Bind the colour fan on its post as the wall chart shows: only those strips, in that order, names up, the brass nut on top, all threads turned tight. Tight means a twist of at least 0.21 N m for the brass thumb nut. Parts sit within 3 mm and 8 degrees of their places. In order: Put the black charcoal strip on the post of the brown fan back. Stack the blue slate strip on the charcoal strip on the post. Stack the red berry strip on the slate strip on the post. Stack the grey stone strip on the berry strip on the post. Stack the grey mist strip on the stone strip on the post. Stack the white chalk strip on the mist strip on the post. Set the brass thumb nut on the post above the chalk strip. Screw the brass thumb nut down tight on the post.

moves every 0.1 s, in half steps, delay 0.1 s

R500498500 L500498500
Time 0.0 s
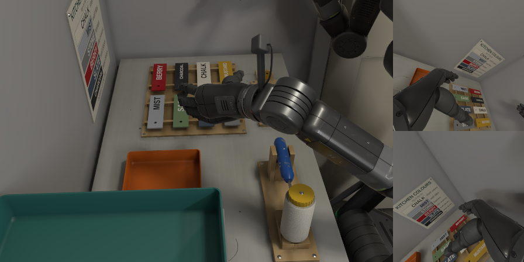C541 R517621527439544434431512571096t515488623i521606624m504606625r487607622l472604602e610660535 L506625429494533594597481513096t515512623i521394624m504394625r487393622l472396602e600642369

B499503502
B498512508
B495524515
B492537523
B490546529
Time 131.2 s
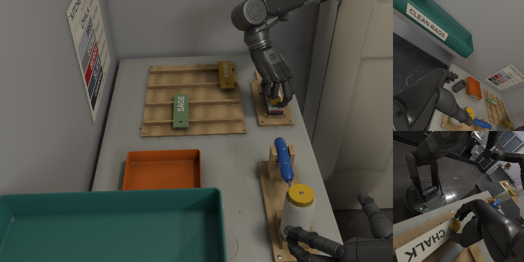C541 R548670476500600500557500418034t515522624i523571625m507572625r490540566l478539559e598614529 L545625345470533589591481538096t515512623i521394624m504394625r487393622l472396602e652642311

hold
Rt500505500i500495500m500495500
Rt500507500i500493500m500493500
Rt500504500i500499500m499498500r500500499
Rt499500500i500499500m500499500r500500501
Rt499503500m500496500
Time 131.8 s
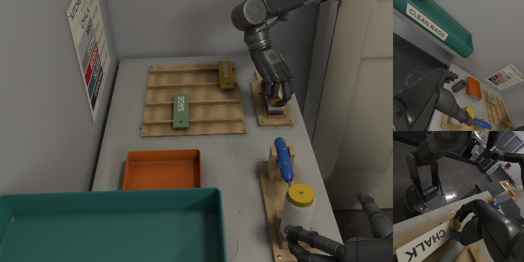C541 R548670476500600500557500418025t516527624i523568625m506567625r490540566l478539559e598614529 L545625345470533589591481538096t515512623i521394624m504394625r487393622l472396602e652642311

Ri501500500m500496500r500500501
Rt500504500i500501500m500496500
Ri500498499m500498499r500500499
Rt501509498i499495499m500496498r500500497l501500498
Rt502515495i499492498m499493497
R503498499500520500500t502516495m499492497r500500497l501500497
R503498499500556500500t501511497i499495499m500494498r500500497
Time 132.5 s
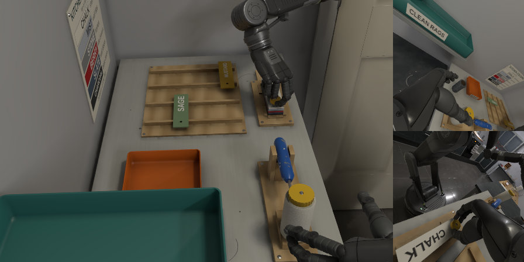C541 R548670476500600500557500418020t515530624i523566625m506564625r490540564l479539558e598614529 L545625346470533589591481538096t515512623i521394624m504394625r487393622l472396602e652642311

R504498500500588500500i499494499r500500497l501500498
R504498500500600500500r500500497l500500498
R505498498500604500500t502512497i499493499m500493498r500500497l500500498e590502526
R504500497500606500500t503514496i499493498m499492497l500500498
R504500497500612500500t504516495i499493498r500501497l500501498e603548497
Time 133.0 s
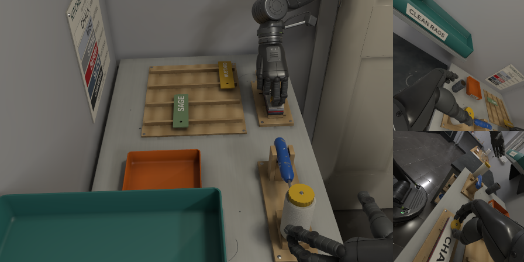C541 R548670476500600500494500400019t513530624i523565625m507564625r490540560l479539554e613610537 L545625346470533589591481538096t515512623i521394624m504394625r487393622l472396602e652642311

R504500497500616500500e609594464
R504500497500620500500l500501498e601618440
R504500497502622501500r500501498l500501499e579618422
R502500496502622501500
R502500496502624501500
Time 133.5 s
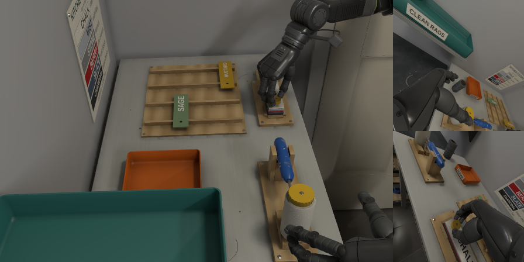C541 R549670476500600500415500448019t514531624i524566625m506564625r490541557l478541552e636630528 L545625346470533589591481538096t515512623i521394624m504394625r487393622l472396602e652642311

R500500496500624500500i499491498r499502499l500501499
R500500496500626500500
R500500496501626498500
R500498496501600498500
R498498495501556498500
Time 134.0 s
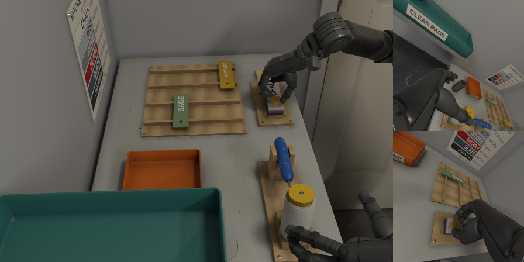C541 R549670476499600499411500546018t514531624i524565625m506563625r490543556l478542551e635653499 L545625345470533589591481538096t515512623i521394624m504394625r487393622l472396602e652642311

hold
R502500496501504498500
R502500496
hold
Rt503511497i499493498m500495498
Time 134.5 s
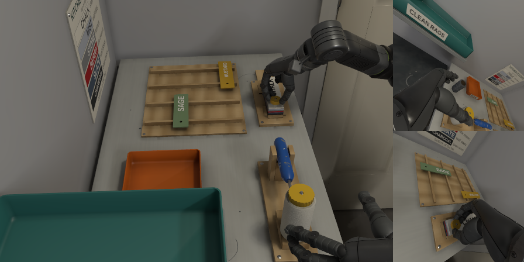C541 R549670476500600500426500567018t514531624i524565625m506563625r490543556l478542551e631657491 L545625346470533589591481538096t515512623i521394624m504394625r487393622l472396602e652642311

R501500498500496500500t501504499i500498499m500498499
R501498498500488500500t500499500i500501500m500501500
R501498498500474500500t500499500i500501500m500501500
R498496499500456500500t500498500i500502500m500502500
R500496500500426500500t500498500i500502500m500502500
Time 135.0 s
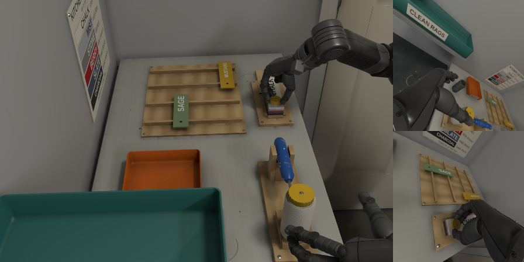C541 R549670476500600500421500561022t513529624i524567625m505565625r490543556l478542551e632656493 L545625345470533589591481538096t515512623i521394624m504394625r487393622l472396602e652642311

R500494500500398500500t500494500i500505500m500505500r500499501l500499501
R502496501500382500500t501494500i499503500m501505500r500499502
R501496503500380500500r500498506l501498505
R501498503497380501500r500499504l501499504
R499496502497380501500r501498504l501499506
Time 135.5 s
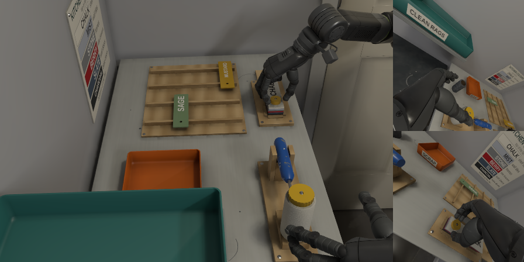C541 R549670476501600501401501484033t514523624i524571625m506571625r490542558l478541552e638640518 L545625345470533589591481538096t515512623i521394624m504394625r487393622l472396602e652642311

R497496501497380501500r500499505e440396577
R496496500499380502500l501499504
R496498500500382500500l500500502e408442525
R496498498500382500500r500500502
R496498498498384499500
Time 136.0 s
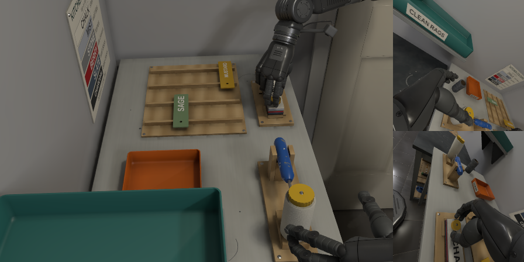C541 R549670476500600501460501408034t514522624i523571625m506572625r490540565l479539559e623617535 L545625346470533589591481538096t515512623i521394624m504394625r487393622l472396602e652642311

R498498499498388499500
R500498500500404500500
R501498498500424500500
R501500498500452500500
hold
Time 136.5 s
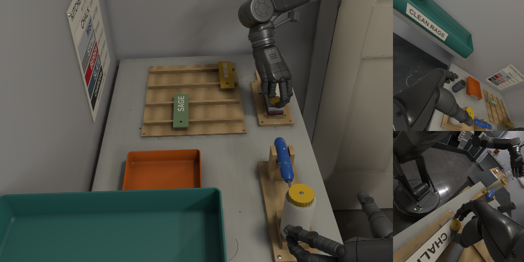C541 R548670476500600500543500410034t514522624i523571625m506572625r490540566l478539560e601613531 L545625345470534589591481538096t515512623i521394624m504394625r487393622l472396602e652642311

hold
hold
hold
Rt501500501i500499500m500498500
Rt501506501i500493500m500493500
Rt500508500i500492500m500492500
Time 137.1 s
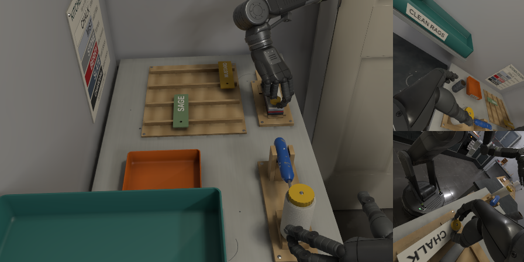C541 R548670476500600500551500414033t515522624i523571625m506571625r490540566l478539560e599614530 L545625346470533589591481538096t515512623i521394624m504394625r487393622l472396602e652642311

Rt500507498i500497499m500497499r500500499
Rt501515496i499493498m500494498r500500497l501500498
Rt502522493i499489497m499490496
Rt502523493i499488497m499488496r500500497l501500497
Rt502523492r500500497
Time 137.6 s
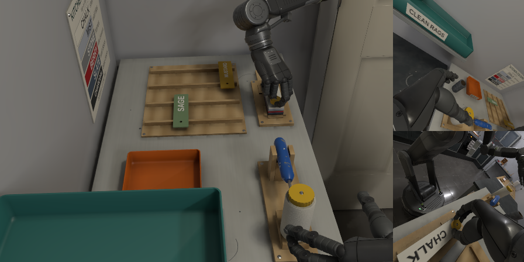C541 R548671476500600500551500414019t515530624i524564625m506565625r490540564l479539558e599614530 L545625346470533589591481538096t515512623i521394624m504394625r487393622l472396602e652642311

Ri498488497m500488496r500500497l501500498
Rr500500497l500500498
R501498498500502500500i498489496r500500497l500500498
R501500498500532500500
R501500498500570500500m499489495r500501498l500501498e554484530
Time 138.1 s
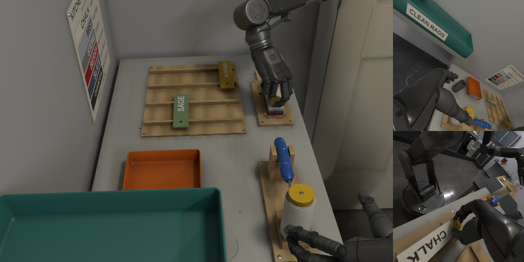C541 R548671476500600500550500413019t516530624i524563625m506564625r490540559l479540554e599614530 L545625345470533589591481538096t515512623i521394624m504394625r487393622l472396602e652642311

R503500499500600500500
R503500499499610502500e597502530
R503498499499614502500t503524491i498490497r500501498l500501498
R501498498500614500500e598530506
R501498498500612500500t506523492m500487495r500501499e595560482
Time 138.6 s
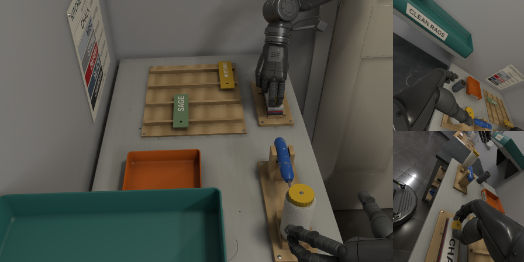C541 R549671476500600500468500405018t512531624i524563625m506565625r490541557l478541552e618613537 L545625346470533589591481538096t515512623i521394624m504394625r487393622l472396602e652643311

R502498496502614501500e590588457
R502500496500618500500t508523492r499502500
R501500498500618500500e553606419
R499498497500594500500
R500498500500554500500t510523492m498485494r500501499
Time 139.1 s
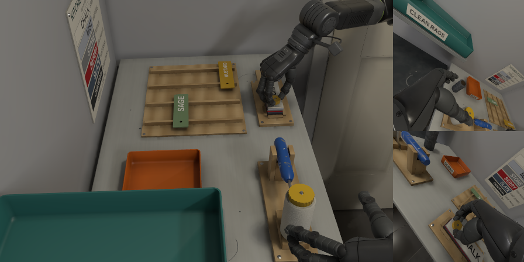C541 R549671476500600499404500470018t511531623i524562625m507566625r490543556l478541551e637632526 L545625345470533589591481538096t515512623i521394624m504394625r487393622l472396602e652642311

R500498500
hold
Rt512522492m500485493
R500498500503504499500
R500498500503524499500
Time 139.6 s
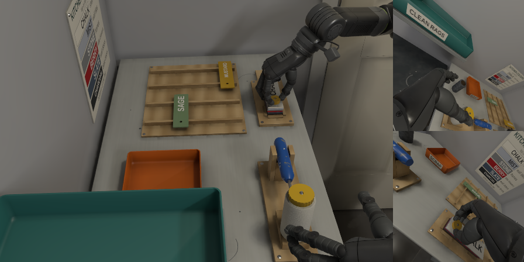C541 R549671476500600499401500484017t511531623i524562625m506566625r490543556l478541551e638638520 L545625345470533589591481538096t515512623i521394624m504394625r487393622l472396602e652642311

R500498500500542500500t513523492
R500498500500538500500
R503498499500518500500
R502498501
hold
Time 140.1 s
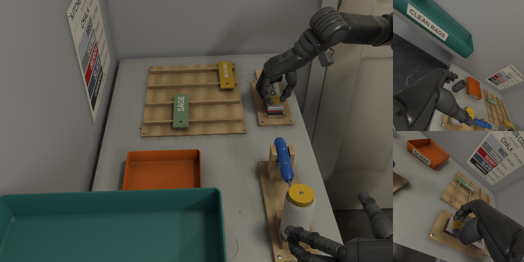C541 R549671476500600500400500505018t512531624i525562625m507567625r490543556l478541551e638644514 L545625345470533589591481538096t515512623i521394624m504394625r487393622l472396602e652642311

hold
Rt507512497i498495499m499492497
Rt499500500i500499500m500499500
Rt500499500i500501500m500501500
Rt501499500i500502500m500501500
Rt501498500i500503500m500502500
Rt501498500i500503500m500502500
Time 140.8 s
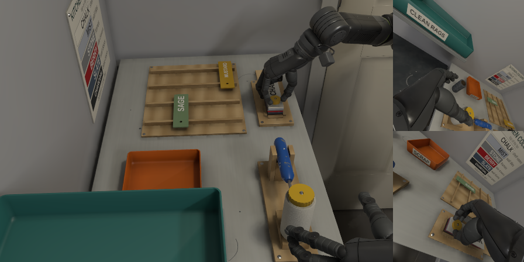C541 R549670476500600500400500505022t511529624i525564625m506569626r490543556l478541551e638644514 L545625345470533589591481538096t515512623i521394624m504394625r487393622l472396602e652642311

Rt502490500i500509500m500508500r500498503l500500502
Rt503489501i500512500m500508500r500499503l500499503
Ri498510500m500505499r500498507l501498506
Rt502496500i498504500r500500504
Ri499500500m500499500r500500502l500500503
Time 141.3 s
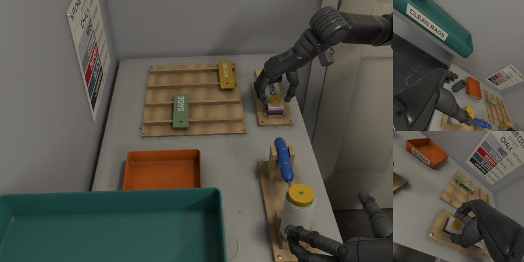C541 R549671476500600500400500505044t514518625i524577625m506577625r490541561l478540555e638644514 L545625345470533589591481538096t515512623i521394624m504394625r487393622l472396602e652642311

Rr500500502l500500502
R501486498
R501464498r500500502l501499502
R495444506504500500500r500500502
R489438521513498500500
R482438538523496499500r500499501
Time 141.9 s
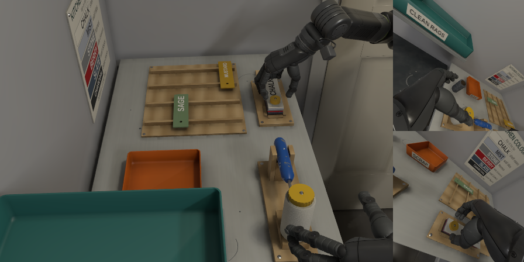C541 R549665476500600501400500505044t515517624i524576625m506576625r490541564l479539559e635643515 L545625345470533589591481538096t515512623i521394624m504394625r487393622l472396602e652642311

R480442552528494499500r500499501
R476446564530494500500
R475452570530494500500
R478460568530494500500
R482468556525494499500
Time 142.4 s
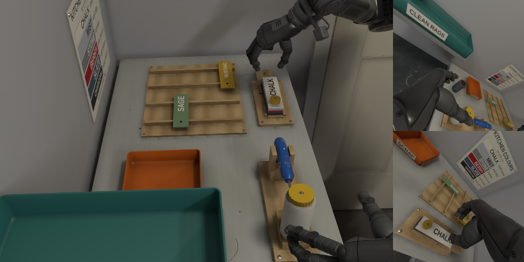C541 R543652490500598522400500501044t515517624i524576625m506576625r490540566l479539559e625634524 L545625345470533589591481538096t515512623i521394624m504394625r487393622l472396602e652642311

R489478539516496499500
hold
R498496504503500499500
hold
hold
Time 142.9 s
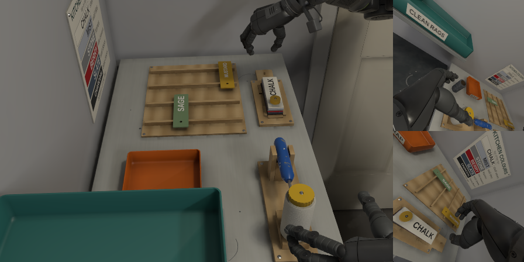C541 R541647499500594534400500498044t515517624i524576625m506576625r490540566l479539559e623630528 L545625346470533589591481538096t515512623i521394624m504394625r487393622l472396602e652642311

hold
hold
hold
hold
hold
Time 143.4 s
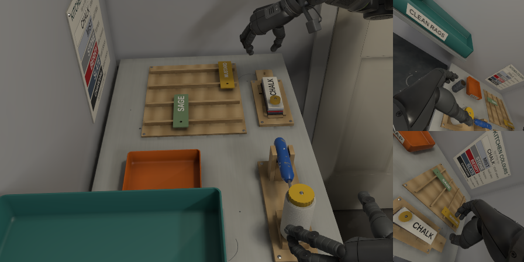C541 R541647499500594534400500498044t515517624i524576625m506576625r490540566l479539559e623629528 L545625346470533589591481538096t515512623i521394624m504394625r487393622l472396602e652642311

hold
hold
hold
hold
hold
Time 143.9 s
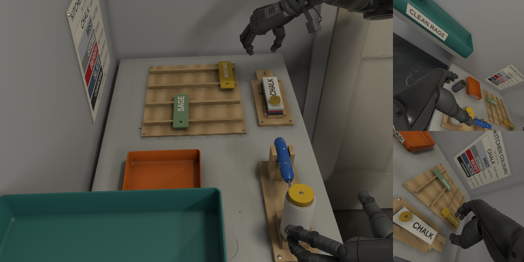C541 R541647499500594534400500498044t515517624i524576625m506576625r490540566l479539559e623629528 L545625346470533589591481538096t515512623i521394624m504394625r487393622l472396602e652642311

done
